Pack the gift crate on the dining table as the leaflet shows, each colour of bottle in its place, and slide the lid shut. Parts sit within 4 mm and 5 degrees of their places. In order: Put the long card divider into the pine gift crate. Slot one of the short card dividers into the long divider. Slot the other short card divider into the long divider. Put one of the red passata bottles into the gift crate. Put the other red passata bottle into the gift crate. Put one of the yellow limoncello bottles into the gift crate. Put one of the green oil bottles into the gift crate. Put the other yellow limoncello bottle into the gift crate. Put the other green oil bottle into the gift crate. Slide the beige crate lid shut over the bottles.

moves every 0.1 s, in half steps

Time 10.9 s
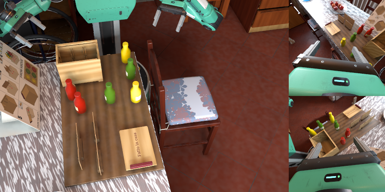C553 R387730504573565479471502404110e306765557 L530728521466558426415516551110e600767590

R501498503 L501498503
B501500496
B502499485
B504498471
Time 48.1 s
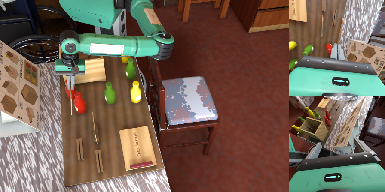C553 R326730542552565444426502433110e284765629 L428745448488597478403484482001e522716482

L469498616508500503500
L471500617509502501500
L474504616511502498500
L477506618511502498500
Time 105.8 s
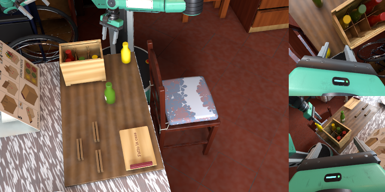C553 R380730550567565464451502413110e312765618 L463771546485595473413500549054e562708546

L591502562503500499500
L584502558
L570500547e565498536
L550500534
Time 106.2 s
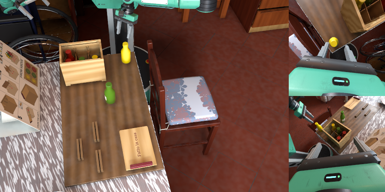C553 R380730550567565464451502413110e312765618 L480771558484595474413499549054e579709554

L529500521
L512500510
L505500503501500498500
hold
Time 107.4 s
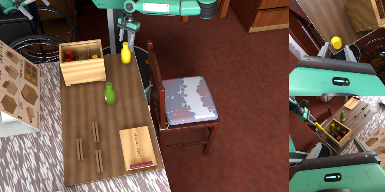C553 R380730549567565464451502413110e312765618 L481784556485596474413500549054e579718553

L499524494
L499514497
hold
hold
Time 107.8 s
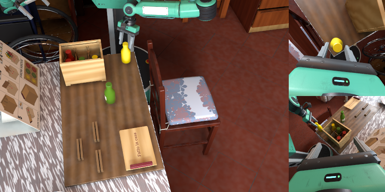C553 R380730549567565464451502413110e312765618 L481788555485596474413500549054e579720552

L501498503500500500460
L501498503500500500460
L502498501500500500460
hold
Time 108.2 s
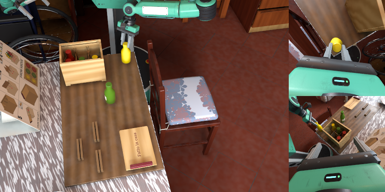C553 R380730550567565464451502413110e312765618 L480788555486596475413500549030e578720552

hold
hold
L503486502
L502472501
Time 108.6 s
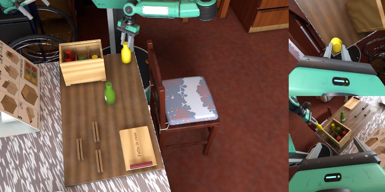C553 R380730549567565464451502413110e312765618 L481786555486596475413500549030e579720552

L493446496500494500500
L484424488500486500500
L476410478500480500500e472440496
L471408472500474500500e465438495
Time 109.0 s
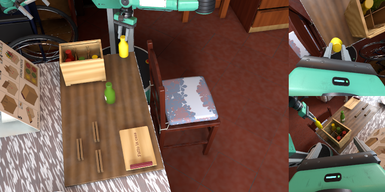C553 R380730549567565464451502413110e312765618 L477771552489596474408500540030e575711552

L468408468500472500500e458440495
L468408468500472500500e457444496
L468406468500472500500e458444499
L465408469500470500500e453446499
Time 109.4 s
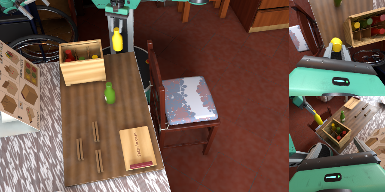C553 R380730549567565464451502413110e312765618 L470752545495596473402500520030e566698551

L451422469499470502500e438452494
L435440468497470501500e419458489
L421466476498470499500e403468485
L413484485497470501500
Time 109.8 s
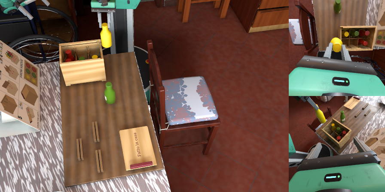C553 R380730549567565464451502413110e312765618 L455742539501596473400501497030e550689549

L418496502497474501500
L430498517497478501500
L449498520497484501500
L468496517497488501500
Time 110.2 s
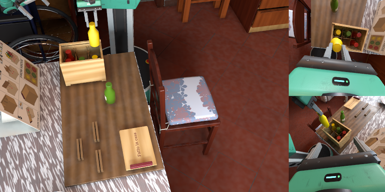C553 R380730550567565464451502413110e312765618 L441742541505596471402500482030e532686548

L486496510
hold
hold
hold
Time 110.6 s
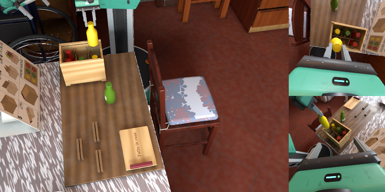C553 R380730549567565464451502413110e312765618 L440742541506596471402500481030e529685548

hold
L501512503
L501530503
L502552504
